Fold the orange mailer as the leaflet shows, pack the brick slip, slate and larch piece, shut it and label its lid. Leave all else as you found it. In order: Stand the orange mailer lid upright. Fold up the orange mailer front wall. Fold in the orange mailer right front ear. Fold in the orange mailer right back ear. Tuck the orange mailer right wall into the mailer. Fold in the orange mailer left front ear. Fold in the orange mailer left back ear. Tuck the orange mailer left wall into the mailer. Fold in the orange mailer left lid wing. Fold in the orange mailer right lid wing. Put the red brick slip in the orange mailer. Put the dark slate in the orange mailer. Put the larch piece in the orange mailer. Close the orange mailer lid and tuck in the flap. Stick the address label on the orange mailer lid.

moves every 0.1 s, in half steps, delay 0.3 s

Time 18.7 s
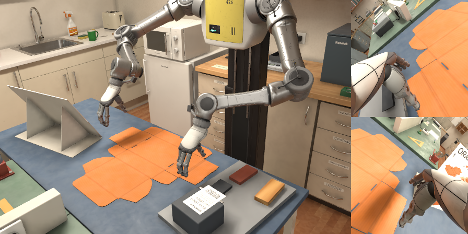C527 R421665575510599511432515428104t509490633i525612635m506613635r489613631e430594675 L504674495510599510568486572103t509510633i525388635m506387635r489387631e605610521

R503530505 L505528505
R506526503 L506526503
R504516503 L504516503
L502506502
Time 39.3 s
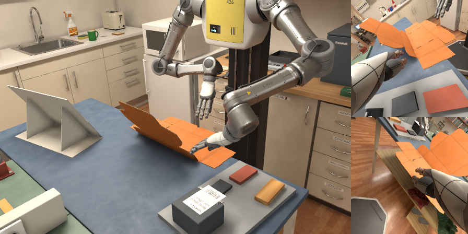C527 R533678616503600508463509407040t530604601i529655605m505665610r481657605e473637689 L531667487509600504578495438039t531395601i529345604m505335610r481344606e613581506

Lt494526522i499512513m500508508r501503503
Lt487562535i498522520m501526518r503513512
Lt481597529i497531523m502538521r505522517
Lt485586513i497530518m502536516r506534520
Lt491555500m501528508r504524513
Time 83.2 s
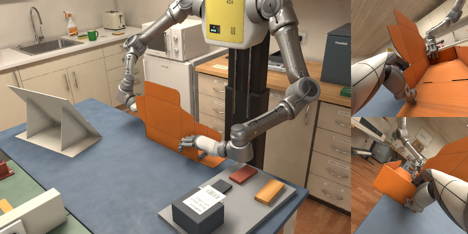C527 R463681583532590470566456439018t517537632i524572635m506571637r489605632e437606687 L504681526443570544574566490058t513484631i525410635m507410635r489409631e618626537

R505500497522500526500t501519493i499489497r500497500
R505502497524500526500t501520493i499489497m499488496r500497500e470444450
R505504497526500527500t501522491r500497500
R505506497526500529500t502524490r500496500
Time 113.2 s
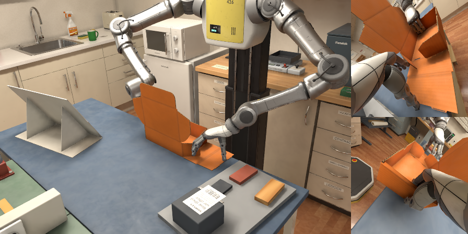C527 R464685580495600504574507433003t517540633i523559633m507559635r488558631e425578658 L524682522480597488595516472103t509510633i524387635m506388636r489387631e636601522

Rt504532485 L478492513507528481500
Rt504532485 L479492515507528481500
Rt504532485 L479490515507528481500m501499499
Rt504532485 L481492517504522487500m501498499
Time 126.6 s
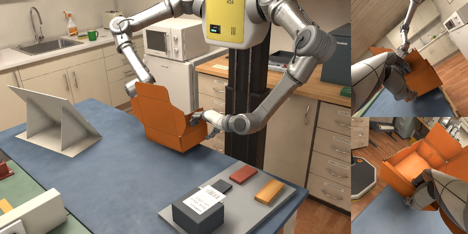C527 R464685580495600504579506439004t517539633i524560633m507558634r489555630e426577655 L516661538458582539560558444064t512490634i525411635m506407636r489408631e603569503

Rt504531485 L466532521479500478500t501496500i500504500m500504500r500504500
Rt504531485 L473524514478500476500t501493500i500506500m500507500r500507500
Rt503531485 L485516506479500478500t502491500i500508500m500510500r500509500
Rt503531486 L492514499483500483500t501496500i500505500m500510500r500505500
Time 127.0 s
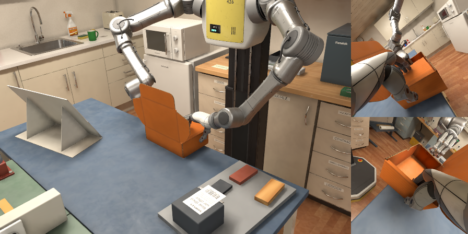C527 R464685580495600503579506439003t517540633i524561633m507559635r489556630e426577655 L509670544471592528566540437072t512492634i525405636m507403635r489405631e593570503

Rt503531486 L497512495484498485500t501497500i500505500m500505500r500505500
Rt503531486 L495512495484500483500t500502500i500505500m499500500r500504500
Rt503531485 L497516495481500479500i500505500r500505500
Rt503531485 L493518493478500476500t500501500i500501500m499500500
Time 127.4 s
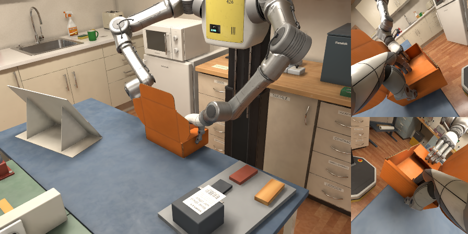C527 R464685580495600503579506440003t517540633i524561633m507559635r489556630e426577655 L506674544484598515571521433056t513485634i525413636m507413635r489414631e586566503

Rt503531485 L497518493478500476500t501492499i499504499m500503499
Rt503531486 L499516494481500481500t501491499
Rt503531486 L503514494488500488500t500492500m500503500
Rt503531486 L507510493t500495500i500504500m500503500r500501500
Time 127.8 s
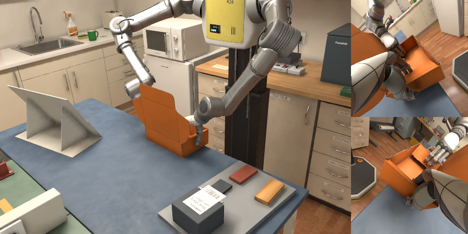C527 R464685580495600503579506440003t517540633i524561633m507559635r489556630e426577655 L506677542499600501572501431055t513486634i525416636m506412635r489419631e574560505

Rt503531486 L509510493498502500500t500496500i500504500m500503500
Rt503531486 L509510493500502500500t500496499i500505500m500504500
Rt503531485 Lt500497500i500505500m500504500r500501500
Rt503531485 Lt500497500i500505500
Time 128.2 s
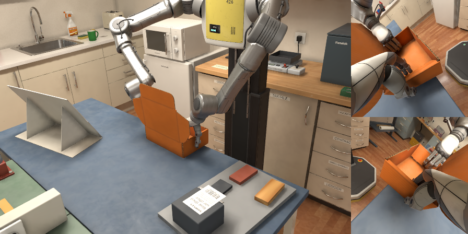C527 R464685580495600503579506440003t517541633i524561633m507559635r489556630e426577655 L507680540506600494572491431043t514477634i525419635m506416635r489419631e570559506

Rt503531485 Lt500498500i500505500m500503500r500501500
Rt503531486 Lt500497500i500505500m500503500
Rt503531486 Lt500497500i500505500m500503500r500501500
Rt503531486 L502500500t500497500i500505499m500503500
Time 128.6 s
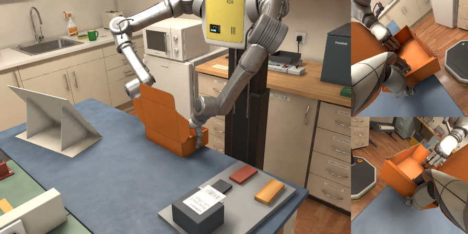C527 R464685580495600503579506440003t517541633i524561633m507559635r489556630e426577655 L508681540506600494572491431036t515473633i525422635m506420635r489420631e570559506

Rt503531486 Lt500497500i499506499m500504500r500501500
Rt503531485 Li499506499
Rt503531485 Lt500498499m500504499r500501500
Rt503531485 Lt500498499i500506499
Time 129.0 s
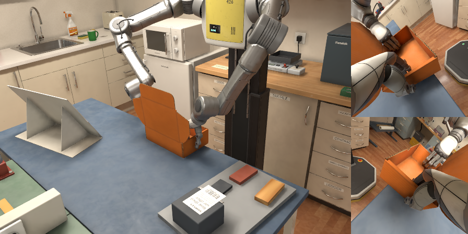C527 R464685580495600503579506440003t517541633i524561633m507559635r489556630e426577655 L508681540506600494572491431030t515470633i525424636m506422635r489421631e570559506

Rt503531486 Lt500498499m500504499r500501500
Rt503531486 Lt499499500
Rt503531486 Lt499499500
Rt503531486 Lt499500500r500501500
Rt503531486 Lt499500500
Rt503531485 L502498498503502505500t499500500
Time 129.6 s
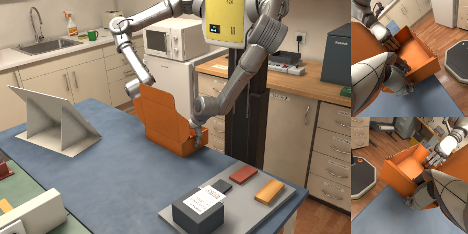C527 R464685580495600503579506440003t517541633i524561633m507559635r489556630e426577655 L508681540506600494572491431024t516466633i525426635m506425635r489423631e570559506

Rt503531485 L505498497512502512500t499500500
Rt503531485 L507498495519500519500t499498500i500506499r500501500
Rt503531486 L507498495521498522500t500497500m500503500
Rt503531486 L507496495521500522500t500496499i499506498
Rt503531486 L505498495521500522500t500495498i499507498m500504499r500501500
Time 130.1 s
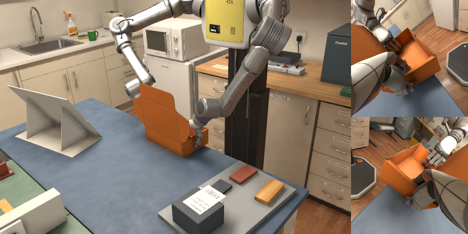C527 R464685580495600503579506440003t517541633i524561633m507559635r489556630e426577655 L508681540499600502571502430023t516466633i525428635m506426635r489424631e576563505

Rt503531485 L505498495521500522500t500494498i499509498
Rt503531485 L505498493521500522500t500493499m500504499r500502500
Rt503531485 L505498495520500524500t500493499i499509498
Rt503531486 L505498495520500524500t500492498i499510497m500505498r500502500e515534507
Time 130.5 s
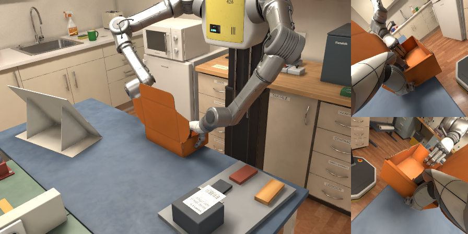C527 R464685580495600503579506440003t517541633i524561633m507559635r489556630e426577655 L508680540484597517569523432019t516464632i525429635m506427635r489425631e585570504

Rt503531486 L505498497516500517500t500490497i499512497m500506498r500502500
Rt503531486 L502498498509498510500t500489497m500507498
Rt503531485 Lt500488496i498513496r500503499
Rt503531485 Lt500487496i498514496
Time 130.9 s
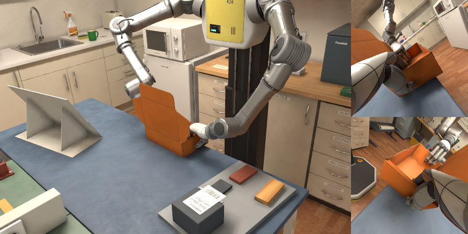C527 R464685580495600503579506440003t517541633i524561633m507559635r489556630e426577655 L509680539470591529565542436018t517463633i525429636m506428635r489426631e589576505

Rt503531485 Lt500486495m500508497r500504499
Rt503531486 Lt500485495i498515496r500503499
Rt503531486 Lt501484494i498515495
Rt503531486 L500498500495500495500t501483494i498516495m500508497r500503499
Rt503531485 L497498504486500484500t501482493i498516494m500509496
Rt503531485 L495498505480500476500t501481493i498517494
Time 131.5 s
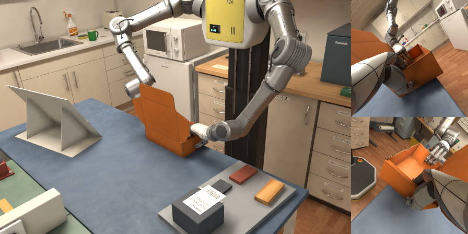C527 R464685580495600503579506440003t517541633i524561633m507559635r489556630e426577655 L509680539469590530565543437017t517463633i525429636m507428636r489427631e590577505

Rt503531485 L495498505476500476500t501478492i498518494m499510497
Rt503531486 L495500505474500475500t502476490
Rt503531486 L495502503474500473500t502475490
Rt503531486 L495504503474500471500t502473489i498517495r500502500
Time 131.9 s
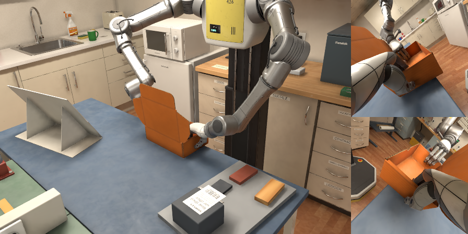C527 R464685580495600503579506440003t517541633i524561633m507559635r489556630e426577655 L508680540480596520569528433017t516463633i525431635m507430635r489428631e586570504

Rt503531486 L495508503474500471500t502472488i498517494r500502500
Rt503531485 Lt503470487i498517494r500502500
Rt503531485 L503508496500500500500t503468485i498517494r500503500
Rt503530486 L507506493512500512500t503466485i498516495
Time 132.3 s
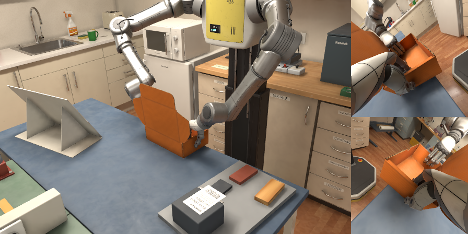C527 R464685580495600503579506440003t517541633i524561633m507559635r489556630e426577655 L508680540497600502571504430016t516465634i525433635m506432634r489430630e575561505

Rt503530486 L508506491517500517500t503467485m500506499
Rt503530486 L507506493519500519500t503468485r500504499
Rt503531486 L507504493517500521500t503469486m500507498
Rt503531486 L507502495517500521500t503470486i498519493m500509496r500506498
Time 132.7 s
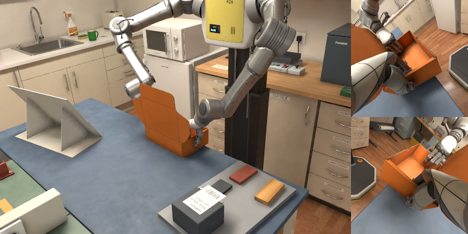C527 R464685580495600503579506440003t517541633i524561633m507559635r489557630e426577655 L508680540497600503572504430016t516465634i525433635m506432634r489431631e577563504

Rt503531486 L505502495519500519500t502471487m500509496
Rt503531486 L505500495521500520500t502471487
Rt503531486 L505500495519500521500t502472488
Rt503531485 L502498498515498519500t502474488r500507498
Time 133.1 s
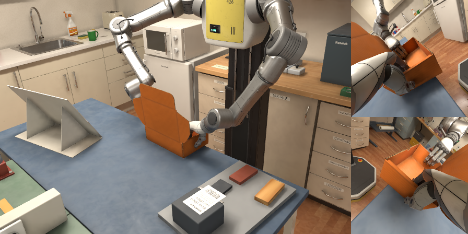C527 R464685580495600503579506440003t517541633i524561633m507559635r489557630e426577655 L508680539481596519569527432015t517462633i525431636m506430636r489430632e587571504

Rt503531485 Lt501475489
Rt503531485 Lt501476489r500507498
Rt503531485 Lt501477490r500507498
Rt503531486 Lt501476490
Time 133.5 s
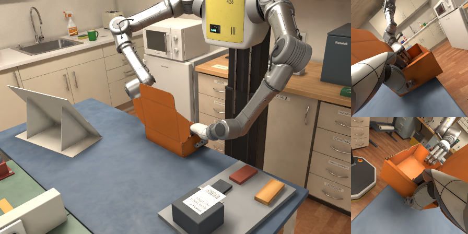C527 R464685580495600503579506440003t517541633i524561633m507559635r489556630e426577655 L509680539469590530565543437009t517459631i526434635m507433635r489431631e591577505

Rt503531486 Lt501476489i497515494r500507498
Rt503531486 Lt501476490i497513495m500504499
Rt503531485 Lt501477490
R499510508t503531485 L497494504t500477490r500506498
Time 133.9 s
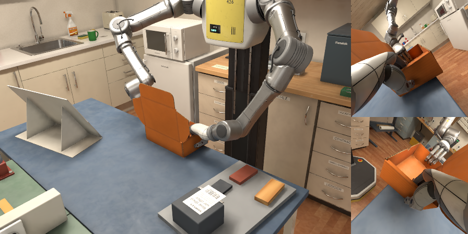C527 R464685580495600503579506440003t517541633i524561633m507559635r489556630e426577655 L509680539469590530565543437006t517458632i525437634m506435634r489433631e591577505

R499496508t503531485 L497488504502500500500t500477489
R493492503t503531486m499489495 L494488501t500477489r500507497
R487492496500498500500t503531486 L488492498500498500500t501475489i498516494m499507498
R483496493500496502500t503531485 L487496496500496500500t500475489
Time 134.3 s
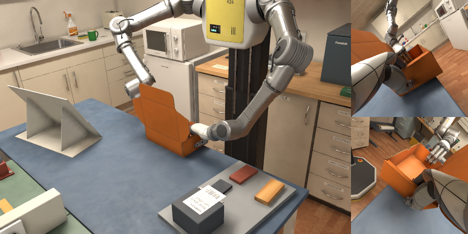C527 R464685580495600504579507440004t517541633i524561633m507559635r489557631e426576655 L509679539469590530564543437006t517458632i524436634m507435634r489433631e591576505

R483498491500496502500t503530485 L487496496502494502500t500475489
R483498491500496500500t503530485i498486494e505502485 L487496496t500475488i499516494
R482498489500496500500t503530485 L487498496502496502500t500474488
R485500492t503530485 L488496496t500474488
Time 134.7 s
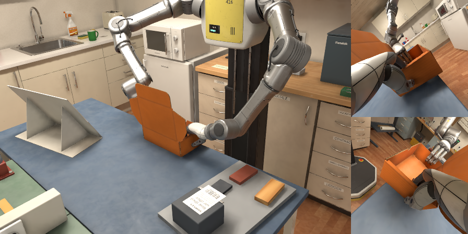C527 R460684578494600504581507441004t517541633i524562634m506559636r489557631e426576655 L506678538469590530566543438005t517458632i524437634m506436635r489434631e590576505

Rt503530485 L496496499502496502500t500474488
Rt503530485 Lt500474488i497515494
Rt503530485 Lt500474488
Rt503530485 Lt499474488
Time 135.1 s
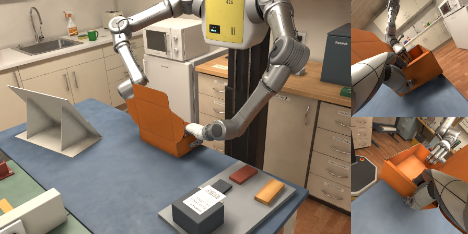C527 R457684576495600504582506443004t517541633i523562633m506559636r489557631e426576653 L503678537468590529567543439005t517458632i525438634m506436635r489434631e589576505

Rt503530485 Lt499474488
R500500502t503530486 Lt499474488
Rt503530486 L501498504t499474488
Rt503530486 Lt499474488r500507497
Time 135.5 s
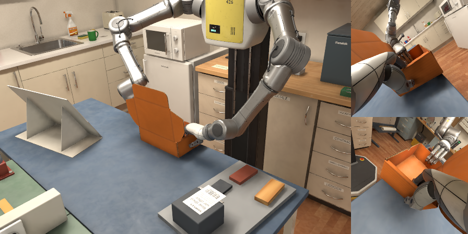C527 R457684576495600504582506443004t517541633i523562633m506559636r489557631e426576653 L503678537468590529567543440005t517458632i525437634m506436635r489434631e590577505

Rt503530486 L504496503t499474488
Rt503530486 Lt499475488
Rt503530486m500488494 Lt498475488
Rt503530486 Lt498475489 B500501500
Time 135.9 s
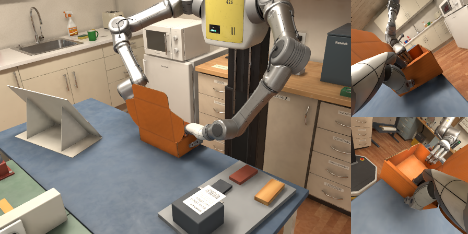C527 R457684576495600504582506443004t517541633i523562633m506559636r489557631e426576653 L504678537468590529567543440005t517458632i525437634m506436635r489434631e590577505

Rt503530486 Lt498475489 B502510500
Rt503530486 Lt498475489 B504524500
Rt503530486m498488494 Lt498475489 B507539500
Rt503530486 Lt498475489 B509550500
Rt503530486 Lt498475489i498515495 B510555500
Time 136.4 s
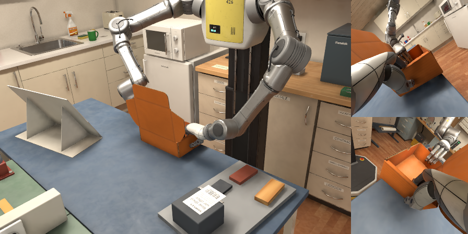C527 R459684574495600503582506443004t517541633i523561633m508559636r489557631e429576650 L505678535468591528567543439005t517458632i525437634m506436635r489434631e592577501

Rt503530486 Lt497475489 B510554500
Rt503530486 Lt497475488 B509547500
Rt503530486 L496494510502500502500t497474488 B507536500
Rt503530486 Lt497474488r500507497 B504520500
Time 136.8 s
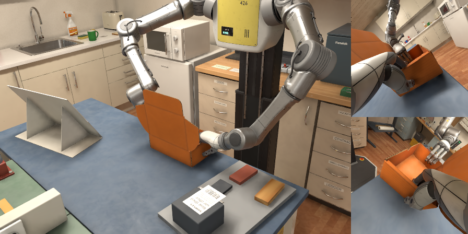C527 R474684554494600504582507443004t517541633i523562633m506559636r489557631e442576631 L520679514468590529567543440005t517458632i525438635m506436635r489434631e606577483

Rt503530486 Lt497474488
Rt503530486 L497494508t497474488
Rt503530486 Lt497474488
Rt503530486 Lt497474488i498514494
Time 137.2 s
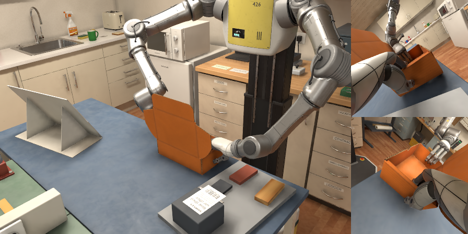C527 R479684546494600504582507443004t517541633i523562633m506559636r489557631e448576624 L526679507468590529567543440005t517458632i525438635m506436635r489434631e611577475

Rt503530486 Lt497475488
Rt502530486 Lt496475488
Rt502530486 Lt496475489
Rt502530486 Lt496475489i497514495
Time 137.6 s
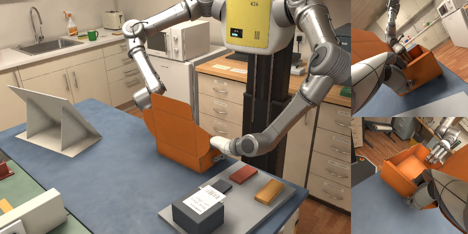C527 R479684547495600504582506443004t517541633i523562633m506559636r489557631e448576624 L525678507468590529567543440005t517458632i525438635m506436635r489434631e611577475

Rt502530486 Lt496475489
Rt502530486 Lt496475489
Rt502530486 L502498502t496475489
R502506500t502530486 L502508500t496475489
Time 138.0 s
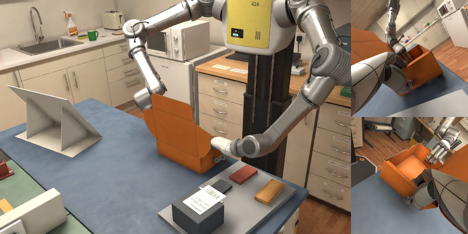C527 R479684547495600504582506443004t517541633i523562633m506559636r489557631e448576623 L525678507468590529567543440005t517458632i525437635m506436635r489434631e611577475

R504512503t501523490i499490496m500491495r500497499 L502518500t496475489r500508497
R504510503t500508498i500496499m500497499r500499500 L502514502t495475489
Rt500499500i500501500m500501500r500501500 Lt495475489
Lt495475489
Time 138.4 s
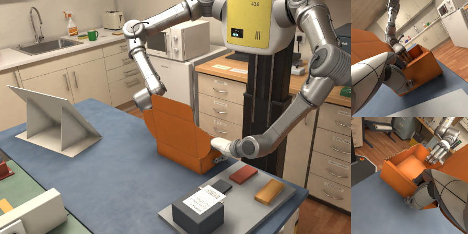C527 R479685547495600504582507443004t517541633i523561633m506559636r489557631e448576623 L525680507468590529567543440005t517458632i525438635m506436635r489434630e611577476

Ri500501500m500501500r500502500 Lt495475489
Rt500500499i500501500m500502500 Lt495475489
Rt500498499i500503500m500504501r500504500 Lt495475489
Rt499493500i500510501m500511501r500509500 Lt495475489
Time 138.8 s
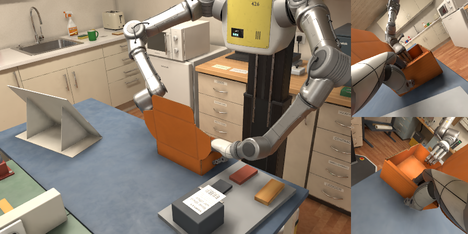C527 R479685546494600504582507443007t517538634i524563633m506560635r489558631e448577623 L525681507468590529567544440005t517458632i525438635m506436635r489434631e611579476

Rt498490501i501515502m500513501r500513500 Lt494475489
Rt499493501i501517502m500516501 Lt494475489r500508496
Ri502517502m500514501 Lt494475489
Ri502516502m500510501 Lt494475489
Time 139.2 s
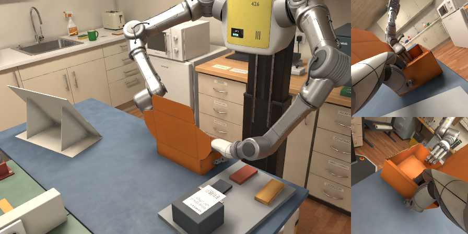C527 R479685547494600504582507443018t516532633i523567633m506566634r489567631e448577623 L525681507468590529567544440005t517458632i525438635m506436635r489434630e611579476

Ri502514502 Lt494475489r500507497
Rm501503502 Lt494476489
Ri501511502m501501502 Lt494476489
Rm501499502 Lt493476489
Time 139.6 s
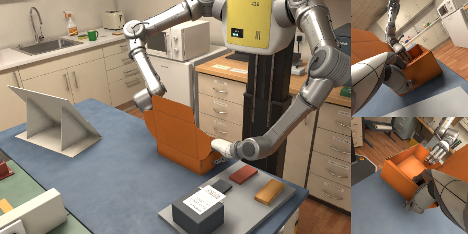C527 R479685547495600503582506443033t515529634i525577634m506578635r489572631e448577624 L525681507468590529567544440005t517458632i525438635m506436635r489434630e611579476

R506500503500502500500t499494500i500516501m500505501r500507500 Lt493476489
R507462507498508498500t499491500i500520500m500510500r500510500 Lt493476489
R510420512497514495500t498488500i500521498m500514499r500512500e477440527 Lt493476489
R510394514495518495500i500505499m500507499r500508500 Lt493476489i498516494m500506497
R514396514495520493500t499494500i500494500m500501500r500505500 Lt493476490
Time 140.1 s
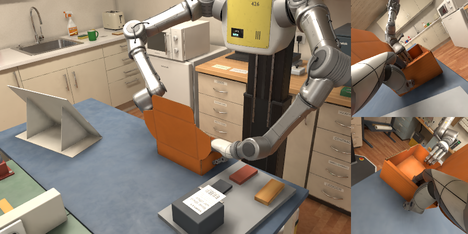C527 R479684547495600503581506442042t515526634i525588636m507580636r489576631e447575625 L525681507468590530567544440004t517458632i525438635m506436635r489434630e611579476

R523430508497526495500t499494500i499493501m500501500r500506500 Lt493476490
R538470504497534495500t499494500m500502500r500506500 Lt493476489m500506498
R548490502497538495500 Lt492476489
R548492502496538497500i500499500 L502502502t492476489
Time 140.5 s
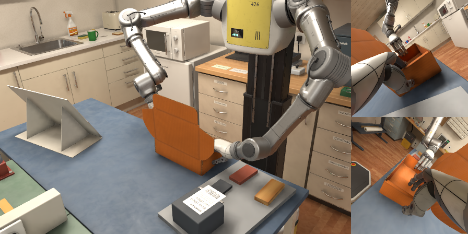C527 R481666549499600500574501433061t513516634i525598635m507589635r489586631e443563632 L525681507467590530567544440004t517457632i525437635m506437634r489435630e611579476

R544492503496538499500i500498500 Lt492476489
R544492501494540499500i500497500 Lt492476489
R545492499494540499500 Lt492476489
R545492499496540499500 Lt492476489
